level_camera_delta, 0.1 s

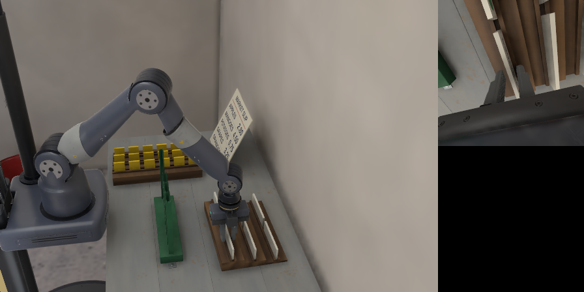R 48 1062 1093, 0 100 0, 98 0 21, 22. Base. Camera 1135, 1 55 83, 100 -2 0

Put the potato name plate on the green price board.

R500502500500500500500 B500500500
